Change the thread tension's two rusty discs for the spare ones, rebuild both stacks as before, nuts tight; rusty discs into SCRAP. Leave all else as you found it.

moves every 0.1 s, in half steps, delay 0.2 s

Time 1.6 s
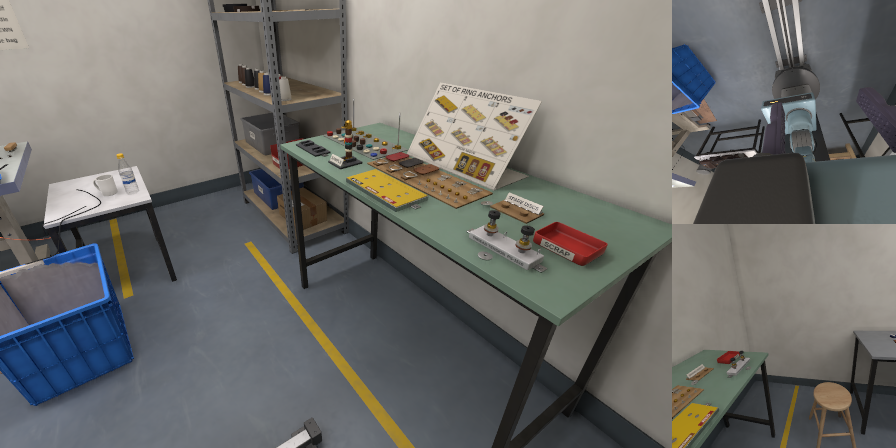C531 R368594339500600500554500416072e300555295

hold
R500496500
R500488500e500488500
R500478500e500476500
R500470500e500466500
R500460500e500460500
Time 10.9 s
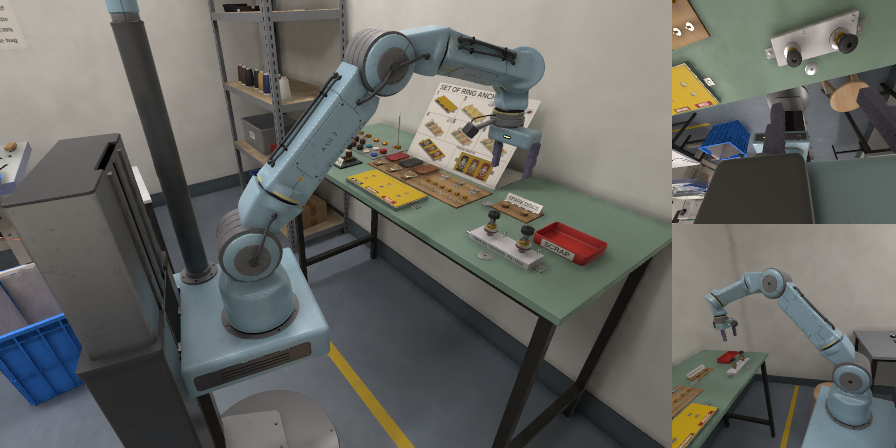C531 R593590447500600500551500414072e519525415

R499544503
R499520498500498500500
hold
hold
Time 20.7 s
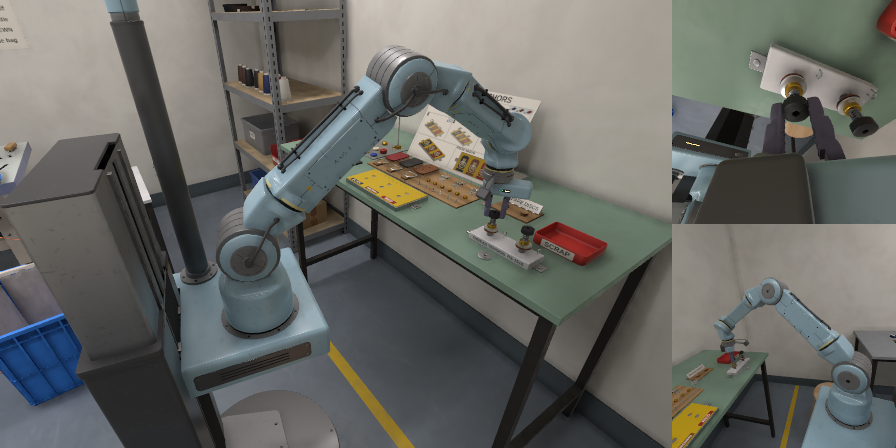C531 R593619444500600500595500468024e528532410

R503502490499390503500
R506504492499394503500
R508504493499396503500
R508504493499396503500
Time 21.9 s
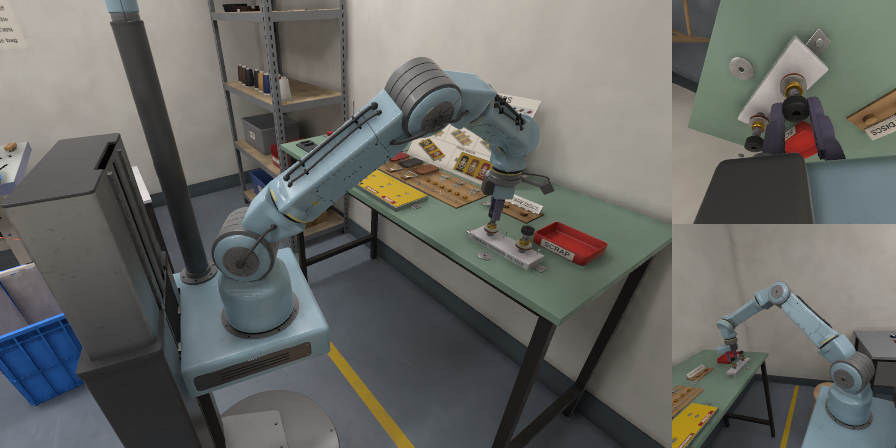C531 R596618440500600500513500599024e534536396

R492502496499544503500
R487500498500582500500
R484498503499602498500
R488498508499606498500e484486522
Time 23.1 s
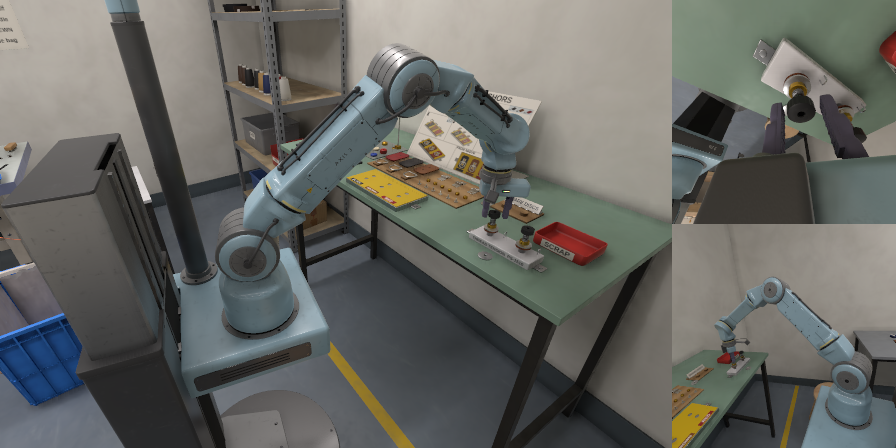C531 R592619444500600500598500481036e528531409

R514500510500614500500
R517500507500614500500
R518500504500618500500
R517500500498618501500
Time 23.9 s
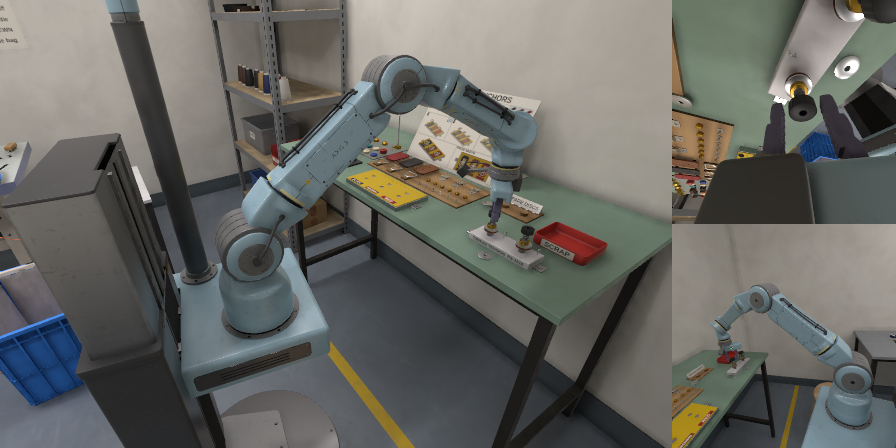C531 R598619448500600500467500406036e527536425

R509502484500622500500
R504500482500622500500
R498498482499622498500
R494500481499618498500
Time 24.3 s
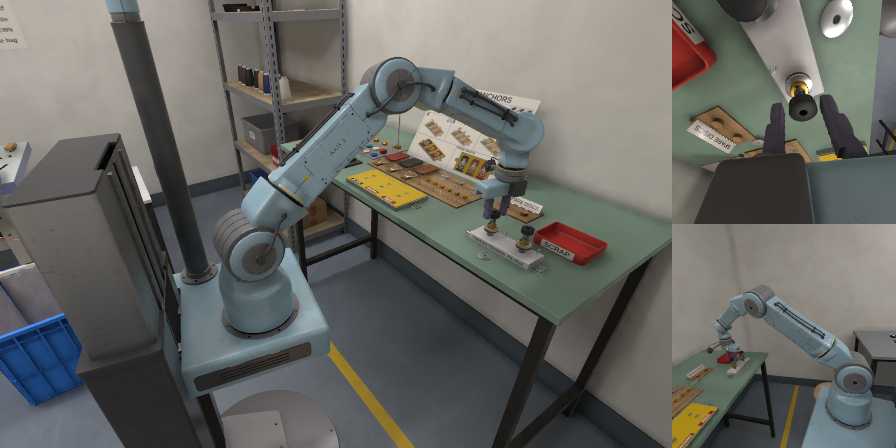C531 R601619445500600500402500478036e526539431

R490502484500618500500
R488500485502620499500
R486500490499618498500
R483500493499622498500
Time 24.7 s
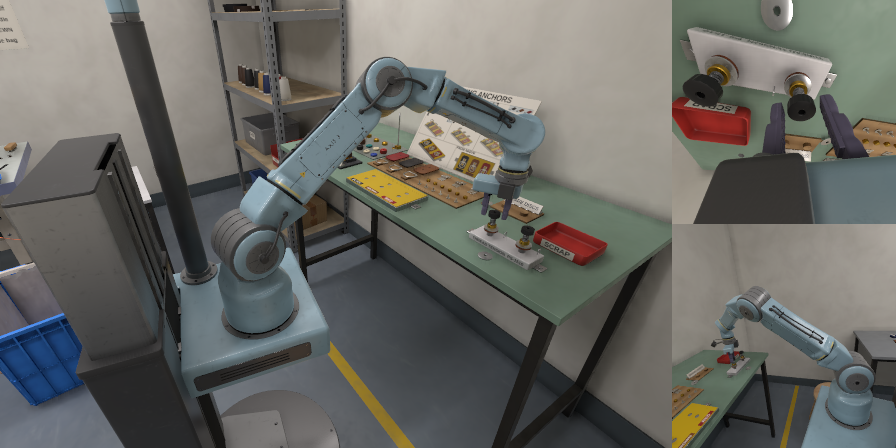C531 R600619441500600500423500563036e523540438

R483500500500614500483
R489498504500578500500
R496500508500528500500
R506500504500464500500
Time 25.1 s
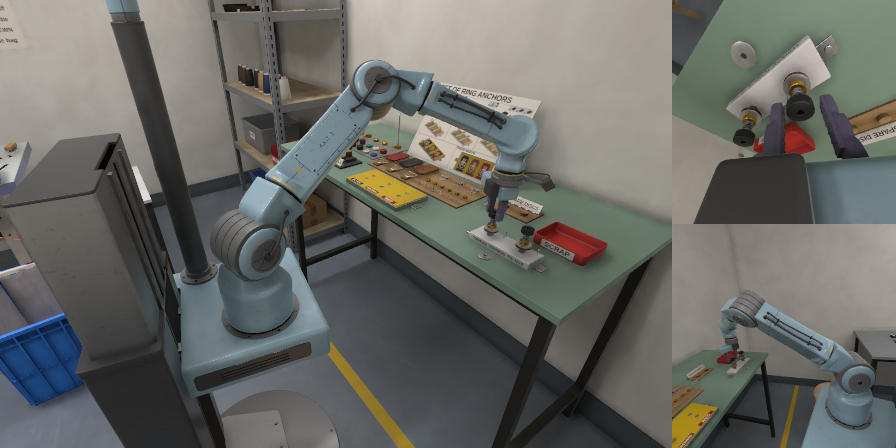C531 R596619439500600500500500600035e519543447

R511502501500412500500
R512502504500386500500
R513502506500378500500
R511502509500378500490
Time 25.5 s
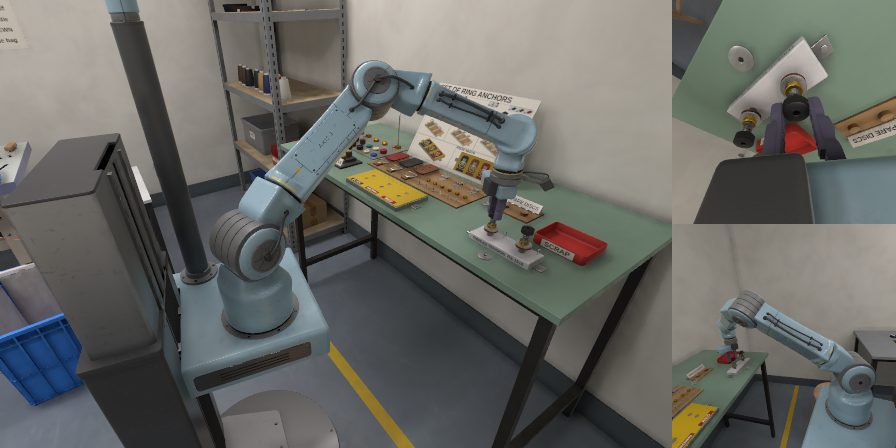C531 R596619440500600500494500600024e519542446

R510502509500380500500
R506502513501378502500
R505502513501378502500
R503502514498380501500
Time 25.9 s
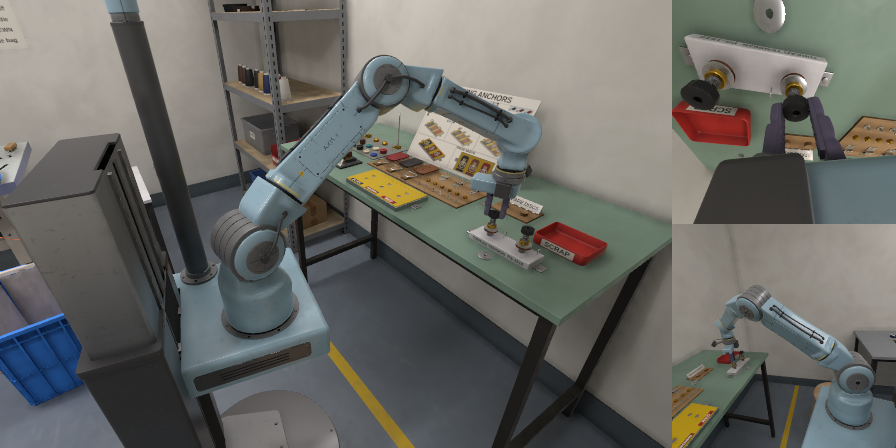C531 R599619442500600500412500548024e523539437

R498502513498380501500
R496502512499380503500
R493502511499378503500
R491502510499380503500
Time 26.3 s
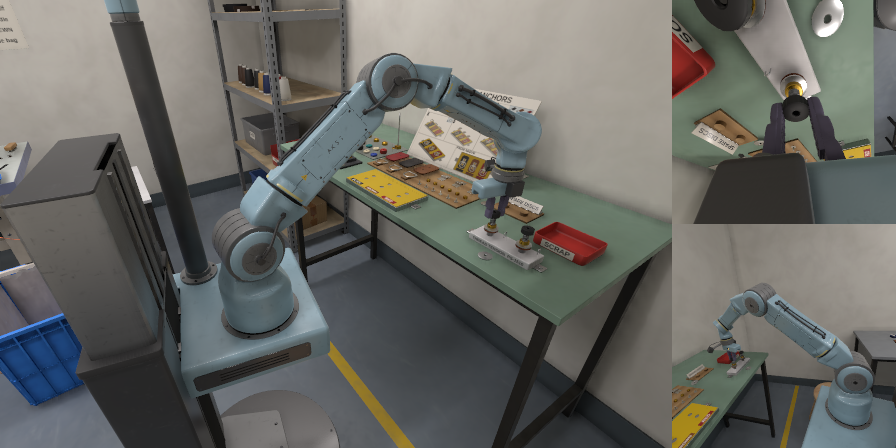C531 R599618445501600500407501462024e525536430

R490502508499378503500
R489502504501382502500
R488502502500384500500
R489504499500384500500
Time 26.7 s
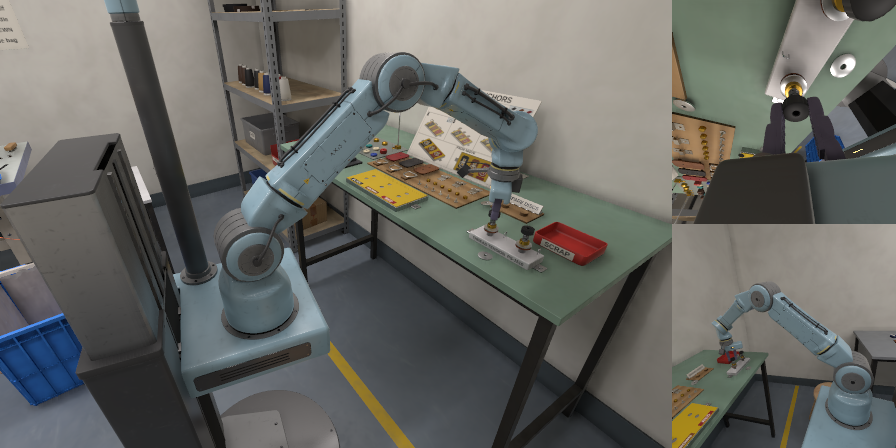C531 R597618446500600500472500404024e526534423

R489504498501384502500
R490504495499386503500
R491504492499386503500
R495504491501386502500
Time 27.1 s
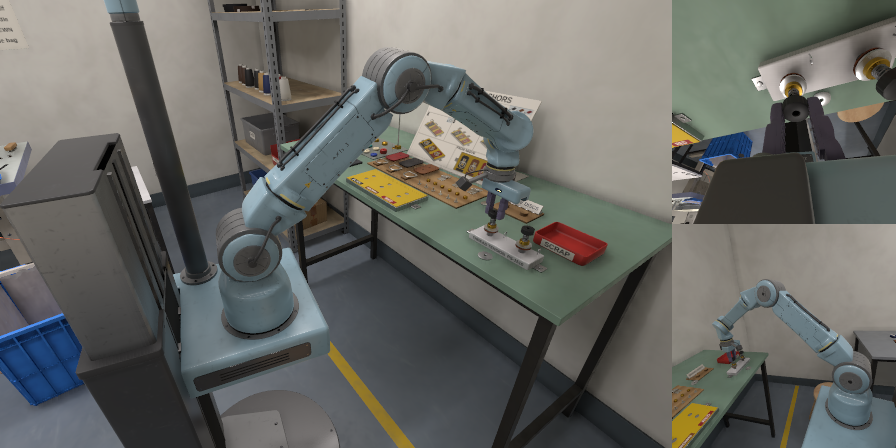C531 R594618446500600500555500417024e527532416

R497504491501388502500
R499504490501390502500
R501504489501392502500
R503504490499392503500
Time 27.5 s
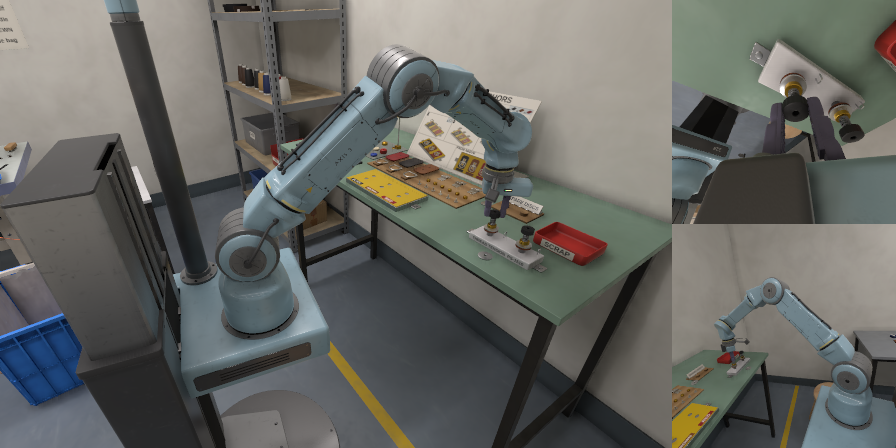C531 R593618444501600500599499487024e529532408

R505504490499394503500
R508504491499394503500
R508504493499394503500
R509504495499396503500
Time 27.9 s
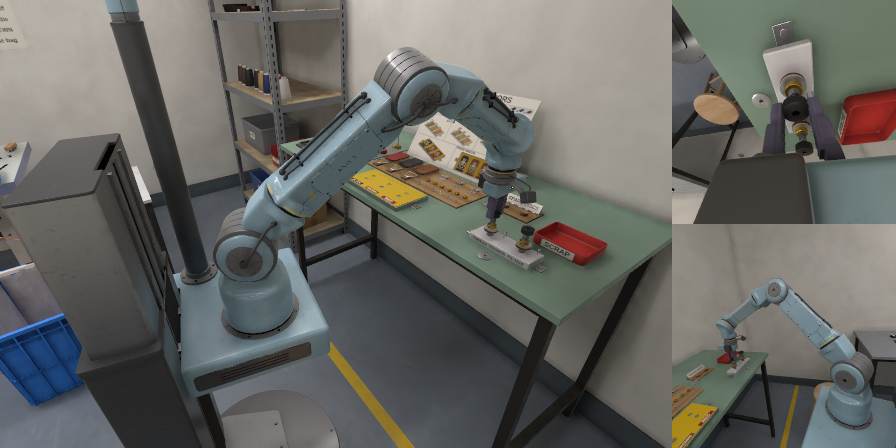C531 R594618442501600500585499553024e531533401

R508504497499418503500
R504504499499460503500
hold
hold
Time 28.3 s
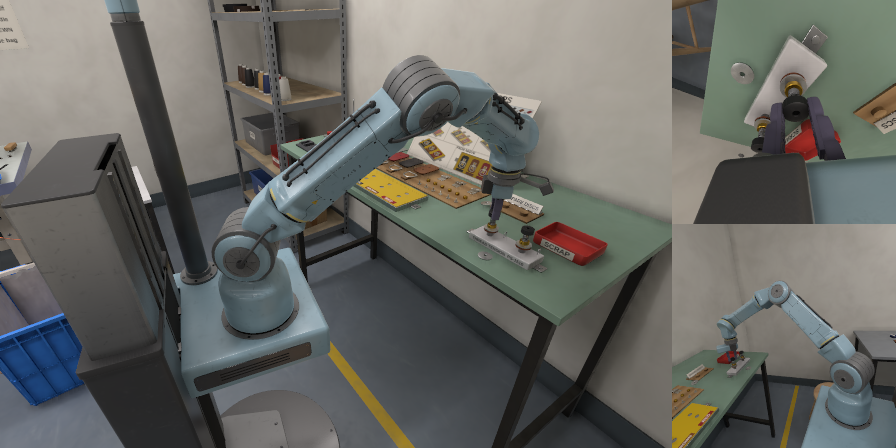C531 R596618440501600501518499598024e534536396

R499504498499500503512
R499504496499508503500e504504494
R492504496498546501500
R487502498500584500500
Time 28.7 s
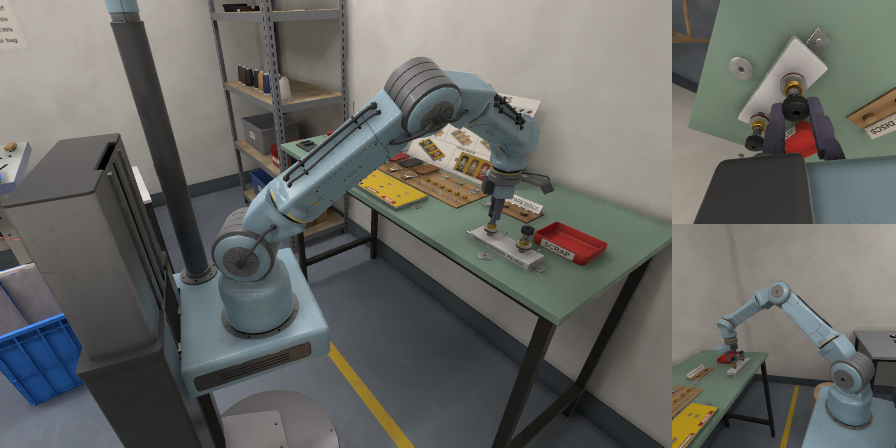C531 R596618440501600501513499599025e534536396

R484498503500602500500
R487498506500604500500
R489500512500606500500
R493500515499608498500
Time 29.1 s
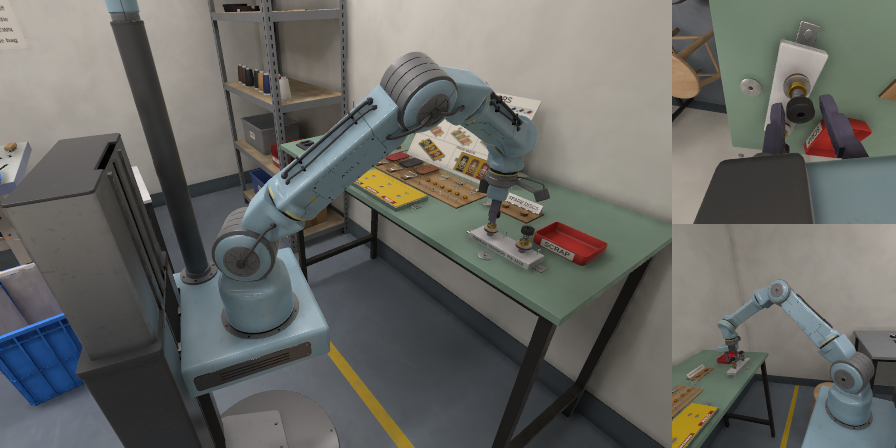C531 R594619440500600500560500580036e532534398

R495500516499610498500
R498500518500608500500
R503500516500610500500
R505498515500612500500
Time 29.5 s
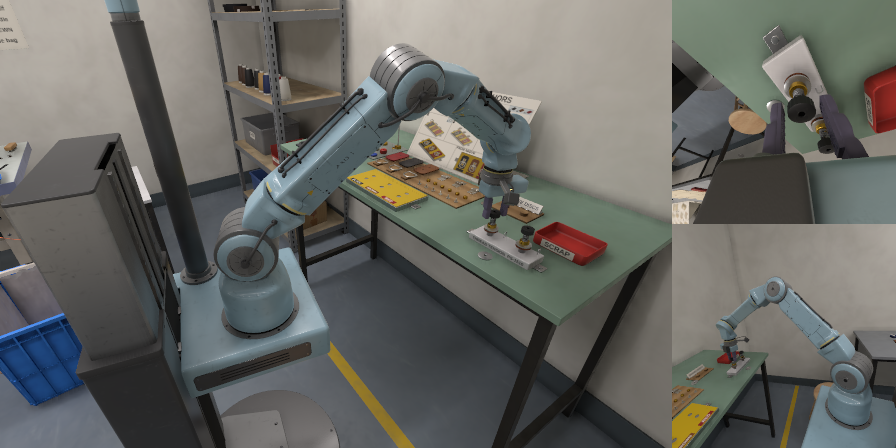C531 R592619443500600500599500513036e529531405

R508498516500614500500
R511500513500614500500
R516502509498614501500
R517502507498616501500
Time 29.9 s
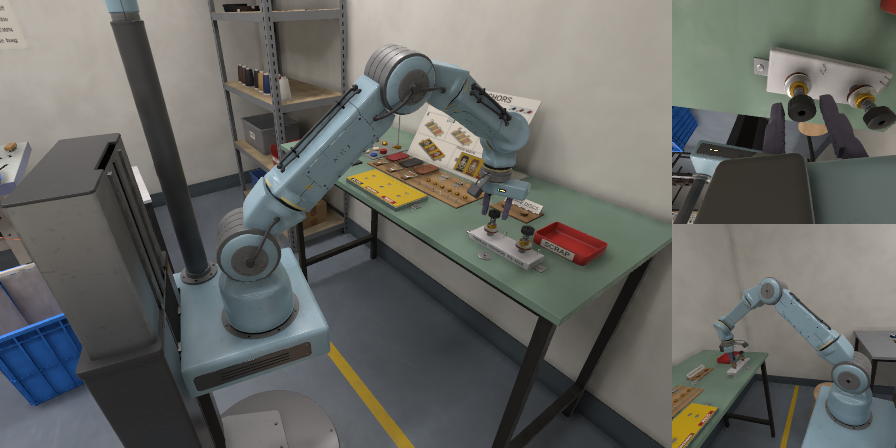C531 R593618446500600500576500435036e527532413

R518500504499618498500
R517498500499618498500
R517500494500618500500
R516502492500622500500
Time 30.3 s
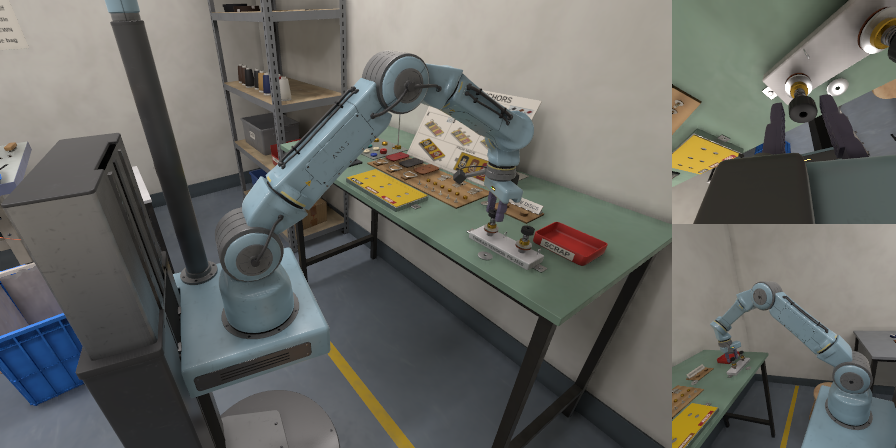C531 R596619448500600500499500400036e527534422

R514500487500622500500
R510498486499620498500
R509500482499620498500
R502502482500620500500
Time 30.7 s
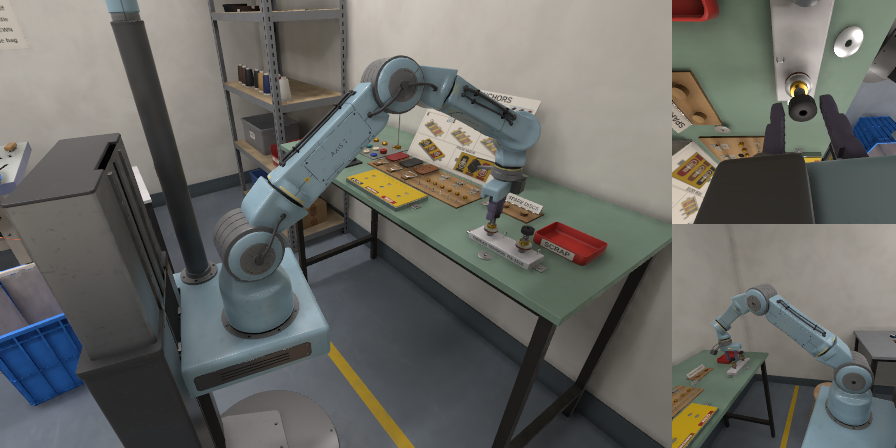C531 R600618446500600500421500438036e526537428

R500500481502618499500
R494500483499620498500
R490500484500618500500
R487500486500618500500
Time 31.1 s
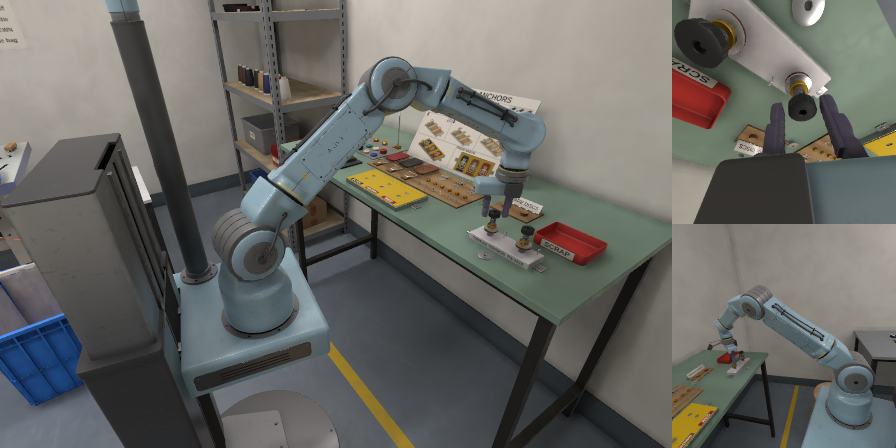C531 R601619443500600500401500513036e525539435

R487500487499618498500
R484500495499620498500e481510536
R483500500500616500483
R488498502500580500500
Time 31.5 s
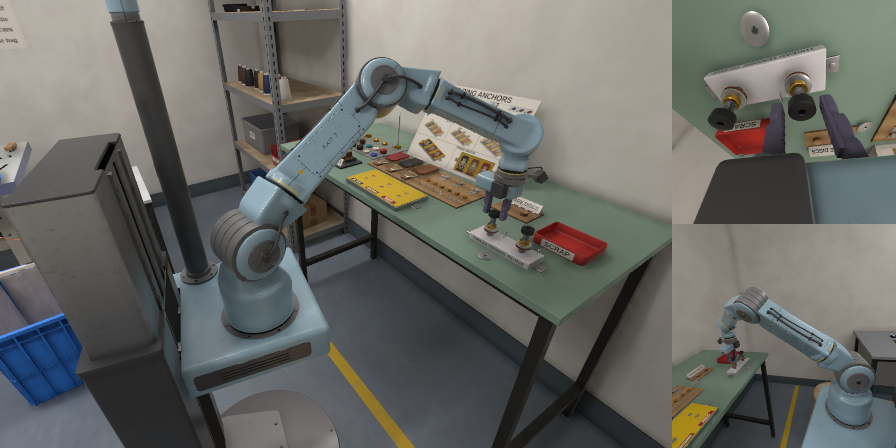C531 R598619439500600500457500590036e521541442

R496500508
R506502504500466500500
R511502501500412500500
R514502504500386500500
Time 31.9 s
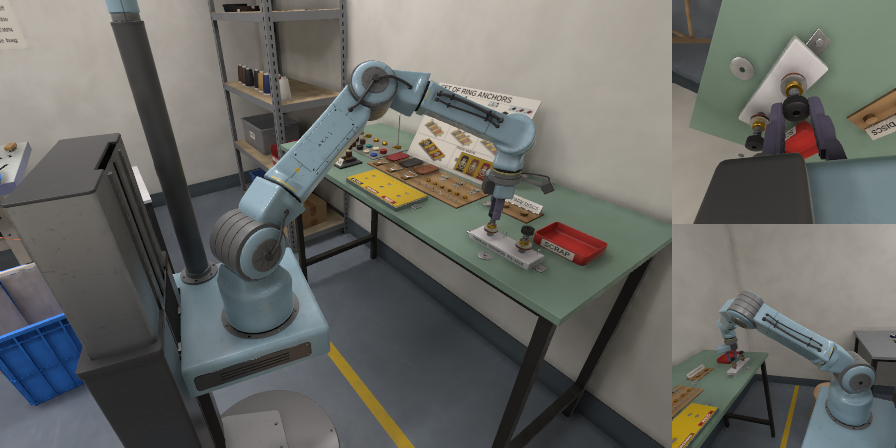C531 R596618440500600500514500599025e518543448

R513502506500378500500
R511502509500378500490
R510502511500376500500
R506502513501376502500
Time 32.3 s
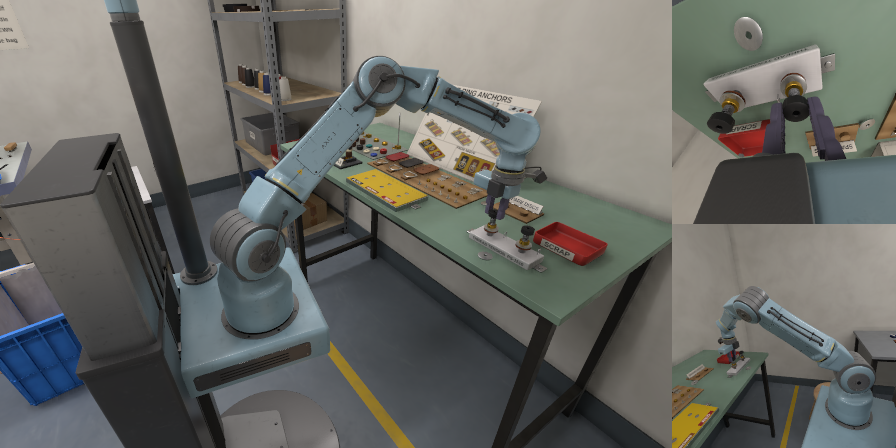C531 R598618441500600500452500588024e521540440

R505502513501378502500
R503502514501380502500
R498502513499380503500
R496502514498378501500
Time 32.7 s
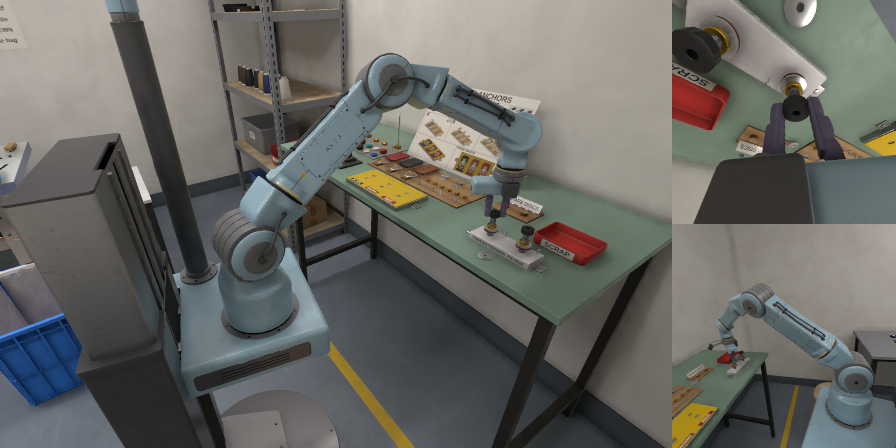C531 R599618443500600500400500505024e524537433

R494502513501376502500
R491504510499376503500
R490504508498380501500
R489504504500382500500
